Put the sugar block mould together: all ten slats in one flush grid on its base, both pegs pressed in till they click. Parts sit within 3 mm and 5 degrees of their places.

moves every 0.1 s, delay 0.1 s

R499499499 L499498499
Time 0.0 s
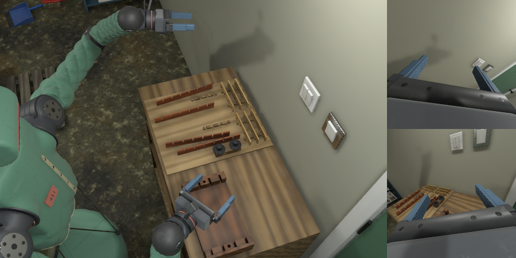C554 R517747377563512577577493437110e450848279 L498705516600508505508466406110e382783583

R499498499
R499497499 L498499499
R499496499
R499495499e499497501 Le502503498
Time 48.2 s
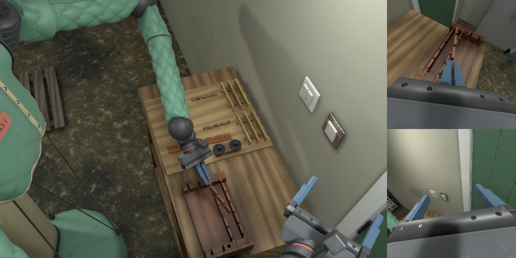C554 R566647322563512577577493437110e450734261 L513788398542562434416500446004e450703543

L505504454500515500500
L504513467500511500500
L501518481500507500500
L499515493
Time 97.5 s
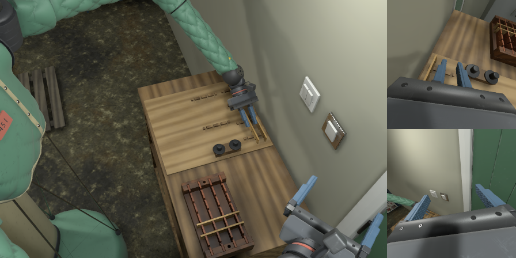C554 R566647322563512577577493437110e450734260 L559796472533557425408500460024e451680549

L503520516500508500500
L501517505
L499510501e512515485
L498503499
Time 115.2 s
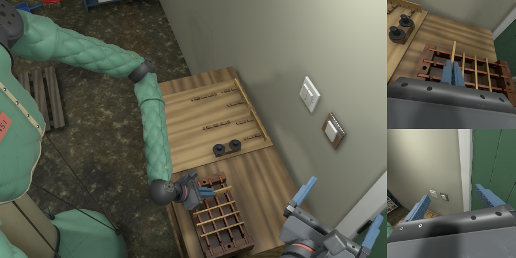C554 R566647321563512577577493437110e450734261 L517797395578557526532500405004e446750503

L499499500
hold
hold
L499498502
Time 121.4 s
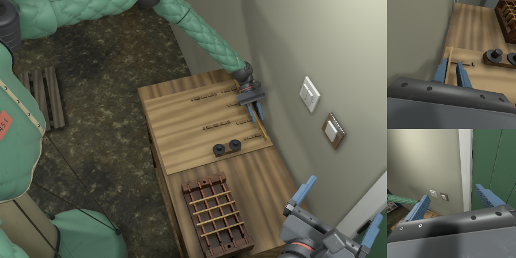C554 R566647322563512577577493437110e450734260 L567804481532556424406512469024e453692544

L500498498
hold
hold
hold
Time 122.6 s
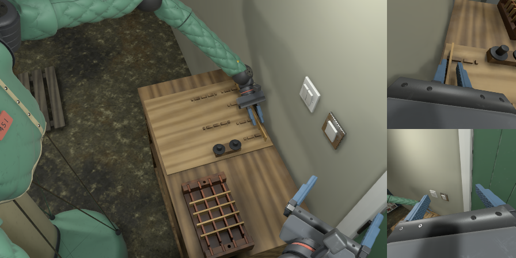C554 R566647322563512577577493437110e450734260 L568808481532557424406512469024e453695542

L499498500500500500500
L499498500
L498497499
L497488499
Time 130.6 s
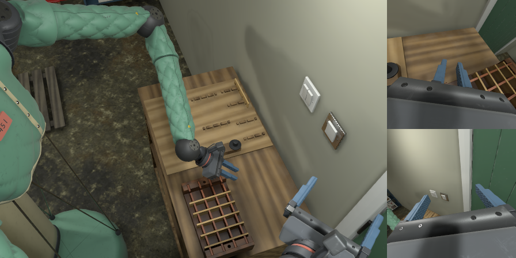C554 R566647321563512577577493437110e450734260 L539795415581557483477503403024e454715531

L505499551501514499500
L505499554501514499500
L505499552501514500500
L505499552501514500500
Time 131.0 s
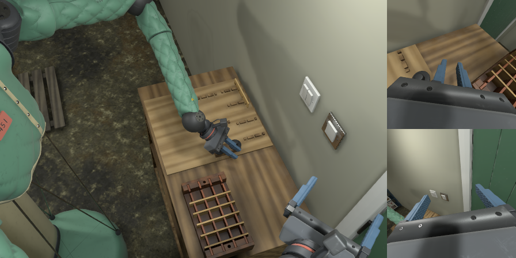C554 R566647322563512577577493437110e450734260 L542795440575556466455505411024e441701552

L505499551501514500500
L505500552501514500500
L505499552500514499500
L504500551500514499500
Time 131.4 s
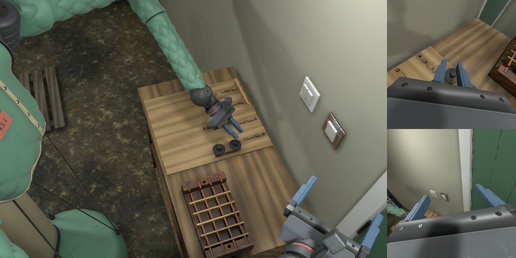C554 R566647322563512577577493437110e450734261 L545795460568557453440507421024e434694560

L504499551501514500500
L504499551501514500500
L505499552501514499500
L504499550501514499500
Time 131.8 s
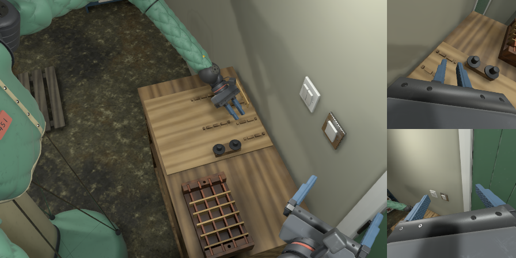C554 R566647322563512577577493437110e450734261 L548796485556556439423508437024e425690566

L504498551500513499500
L503499552500513500500e507505495
L503499552501514499500e512505492
L505498550501514499500e517508488
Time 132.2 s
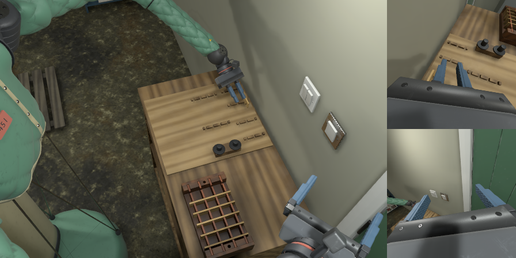C554 R566647322563512577577493437110e450734261 L550796505545556431413509451024e423691567

L504501549501513499500e522513484
L503509538500511499500
L503517525500507500500
L502518511501503500500
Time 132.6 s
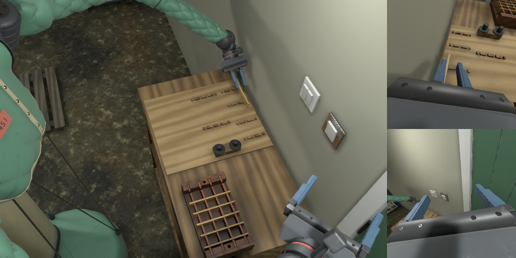C554 R566647322563512577577493437110e450734260 L552800525532556423406510468024e430696562

L501513503
L499506499
L498501498500500500500
hold
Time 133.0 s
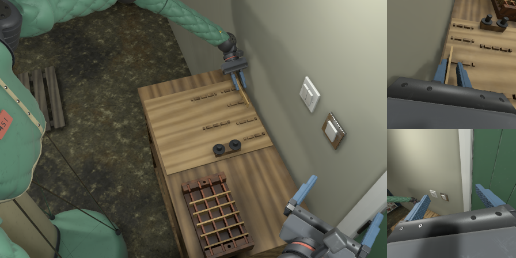C554 R566647322563512577577493437110e450734260 L553804526531556424406511469024e431699560

hold
hold
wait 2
L499497498
L499497498
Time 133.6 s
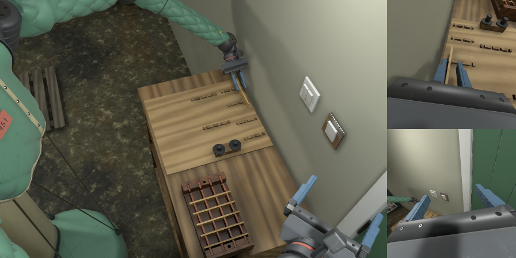C554 R566647322563512577577493437110e450734260 L553804526531556423405510469024e432699559

hold
hold
L499504499
L500509499
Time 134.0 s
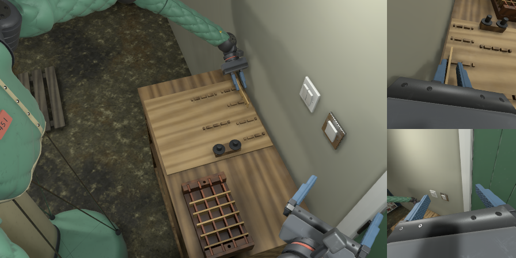C554 R566647322563512577577493437110e450734260 L553804526531556423405511469024e432699559

L500509499
L500506499
hold
hold
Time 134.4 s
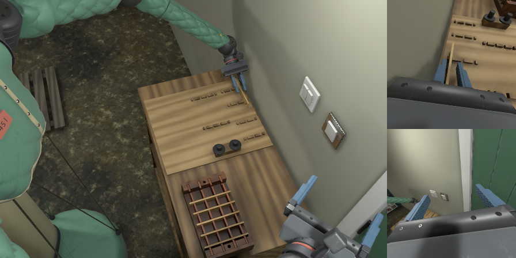C554 R566647322563512577577493437110e450734260 L553809526531556423405510469024e433702557

hold
L499498499500500500476
hold
hold
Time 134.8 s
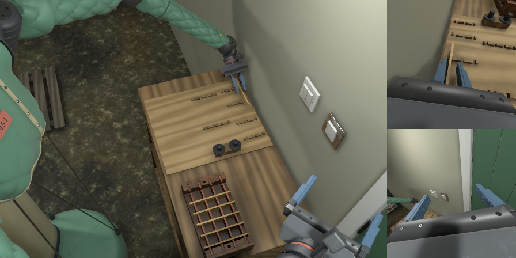C554 R566647322563512577577493437110e450734260 L553809526531556423405510469022e433702557

hold
hold
hold
L498496499
L497488499
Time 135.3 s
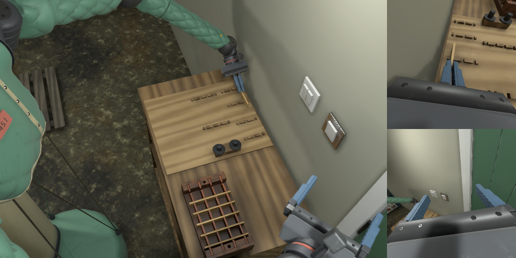C554 R566647322563512577577493437110e450734260 L554809526531556423405510469004e433702557

L496476498
L495462495500499500500e496479510
L493452490500497500500e490472516
L489457476500493501500e484474517
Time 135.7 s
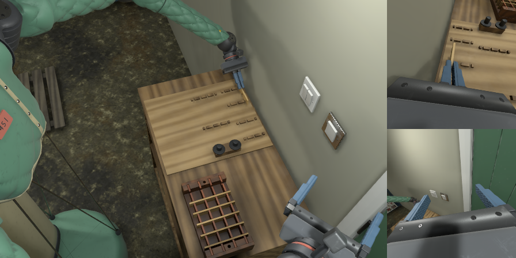C554 R566647322563512577577493437110e450734260 L552798525533556424406511468004e427692565

L487468462500488501500e482480515
L486483453499484501500e486488510
L486494451499482501500e492496505
L486498450499482501500e496499502
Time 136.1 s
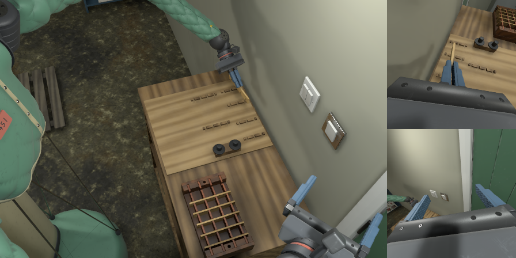C554 R566647322563512577577493437110e450734260 L547787508546557431414509450004e418684571

L486498450499482501500e502499499
L486499450499482500500e510500495
L485498449499481500500e516501492
L485498450499481501500e519504490
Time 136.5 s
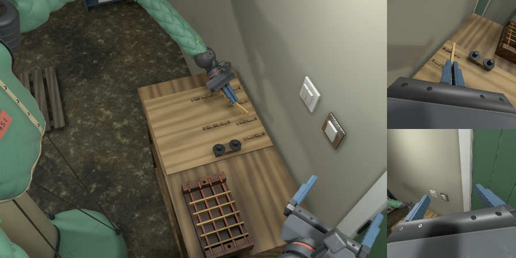C554 R566647322563512577577493437110e450734261 L542787490560556443428507431004e418682572

L485498450499482501500e522510487
L484499450499482501500e524515484
L484499451499481500500
L485498452500481500500
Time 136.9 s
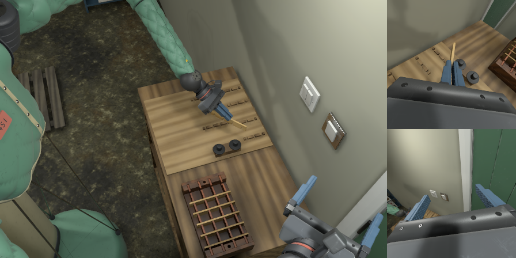C554 R566647322563512577577493437110e450734261 L535787469572557461450505414004e424685568

L484499451500481500500
L484499450499481500500
L484499451499481500500
L483499451499481500500e538533458
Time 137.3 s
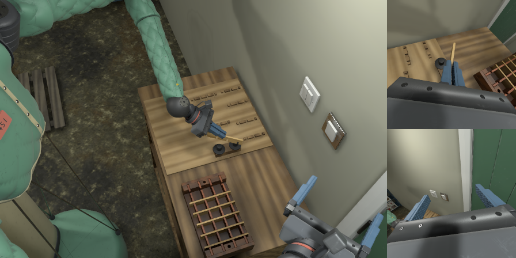C554 R566647322563512577577493437110e450734261 L528787448580557482475504403004e435696558

L483498451499481500500e538534453
L483498452499481500500e535536449
L483498451499482499500e532538445
L483499452499482499500e529538442
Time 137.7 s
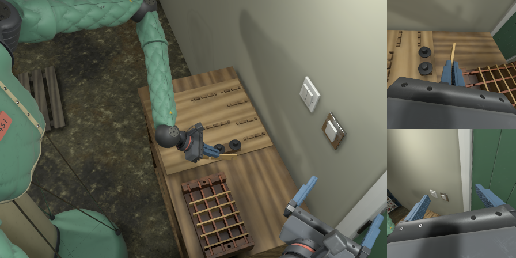C554 R566647321563512577577493437110e450734261 L521787427582557503503502400004e449710540

L483501455499482500500e524537441
L486509464499485500500
L490516477500490499500
L494517491
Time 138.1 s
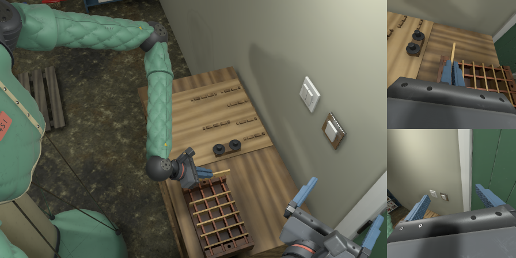C554 R566647321563512577577493437110e450734261 L514789408579557523528500404004e458726517

L497513498500499500500
L499507501499500500500
hold
hold
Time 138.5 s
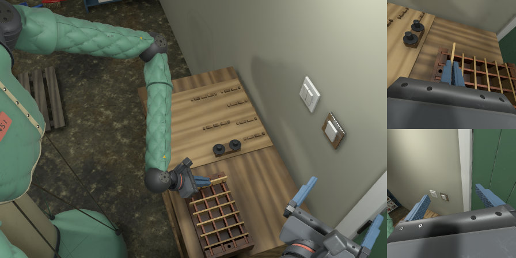C554 R566647321563512577577493437110e450734261 L513795405578557526531500405004e458730512

hold
hold
hold
L499499503
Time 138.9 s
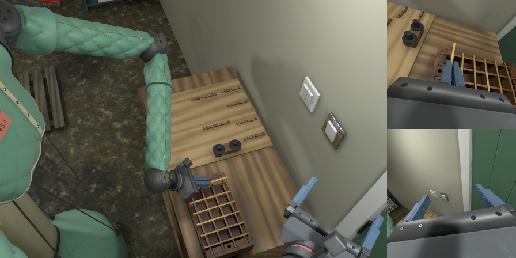C554 R566647321563512577577493437110e450734261 L513795405578557526531500405004e458730512

hold
hold
hold
hold
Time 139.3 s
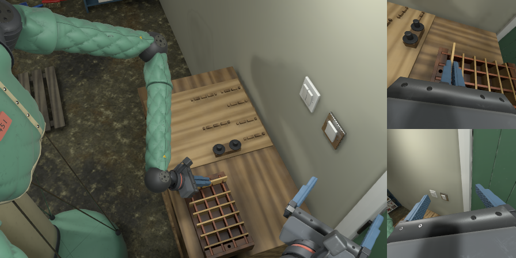C554 R566647321563512577577493437110e450734261 L513795406578557526531500405004e457730512

L499500501
L500502501500499500500
L500504501
L499506501
L498508501
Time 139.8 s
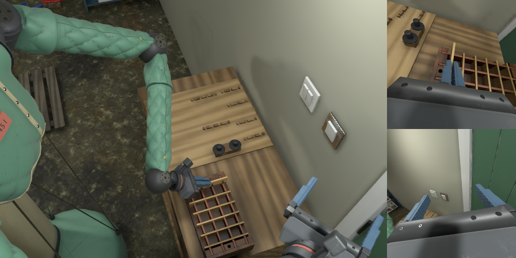C554 R566647321563512577577493437110e450734261 L513796406578557526532500405004e457731512

L498508501
L499508500
L499507500
L499506501
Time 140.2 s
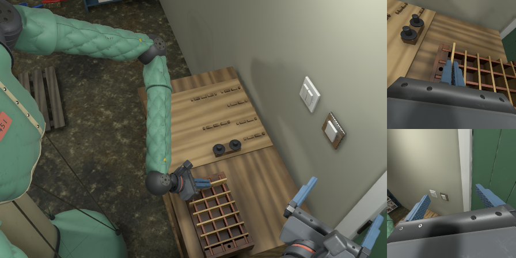C554 R566647321563512577577493437110e450734261 L513800406578557526532500405004e456733511

L499505501
L499503501
hold
hold
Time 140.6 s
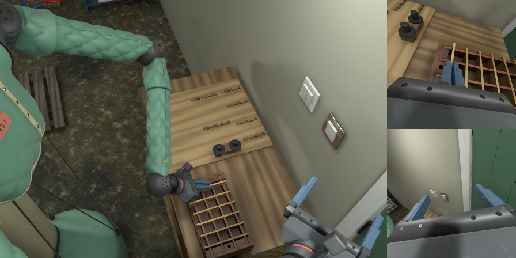C554 R566647321563512577577493437110e450734261 L513803406578557526532500405004e456734510

L499499501500500500511
hold
hold
hold
hold
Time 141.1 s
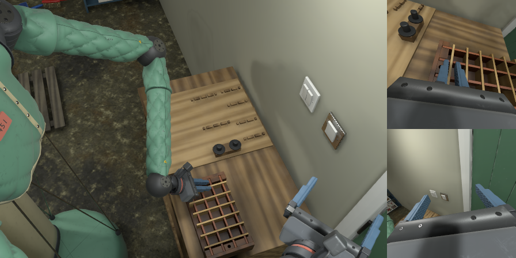C554 R566647321563512577577493437110e450734261 L513803406578557526532500405015e456734511

hold
L499488501
L500478504500501500527
L505477517500507500500e502477524
L509482532499513501500e495466542
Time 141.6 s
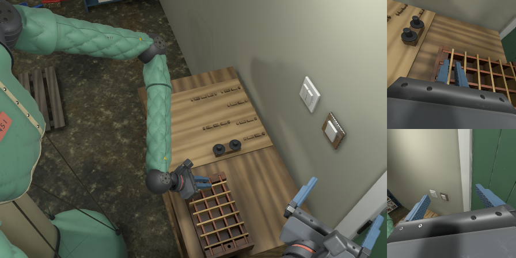C554 R566647321563512577577493437110e450734261 L514797408579557523528500404015e456729515

L513490543499517501500
L514496547500519501500
L513500547500519501500
L513499546500519500500
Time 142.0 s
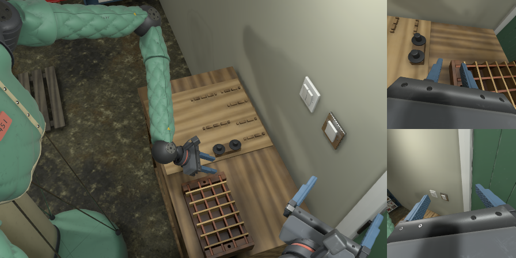C554 R566647322563512577577493437110e450734261 L521794427581558502502500400042e448713538

L513500546500520500500e475464542
L513500544500519501500
L510503538500516501500
L507507529500512501500
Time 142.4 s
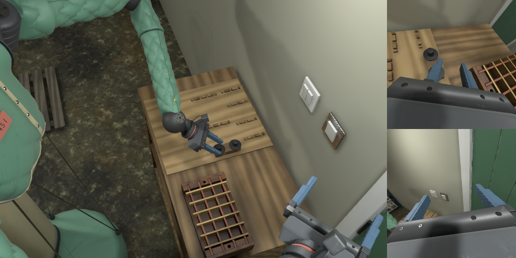C554 R566647321563512577577493437110e450734260 L526795443579559482478500402042e440702552

L504510517500507500500
L501511506
L499507500
hold
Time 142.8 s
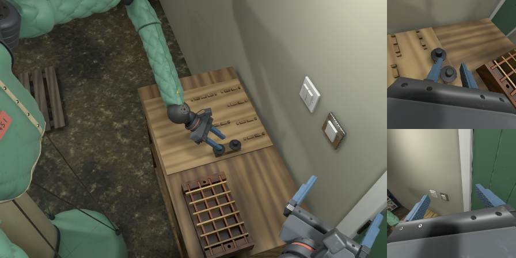C554 R566647322563512577577493437110e450734261 L528800450577559475469500405042e434699557

hold
hold
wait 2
L499498499
hold
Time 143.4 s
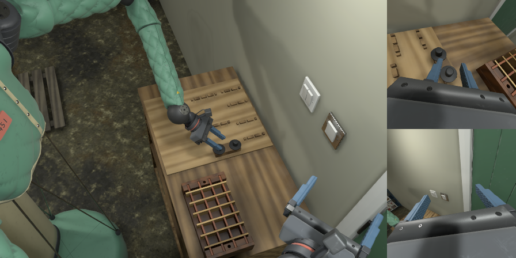C554 R566647322563512577577493437110e450734261 L528800450577559475470500405042e434700557

L499499499
hold
hold
L499503500
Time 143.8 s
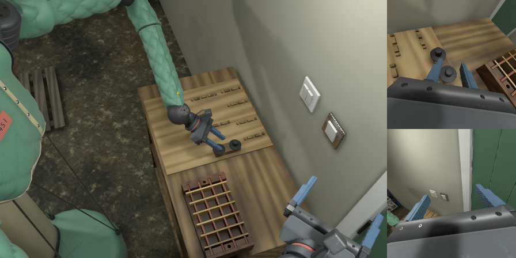C554 R566647322563512577577493437110e450734261 L528800449577559475470500405042e435700557

L499509500
L498513500
L498514500500500501500
L499512500
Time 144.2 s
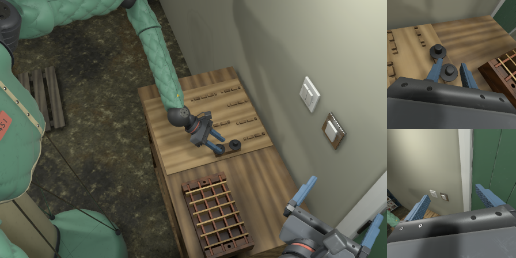C554 R566647322563512577577493437110e450734261 L527805449577559475469500405042e435703556

L499506499
L499502499
hold
hold
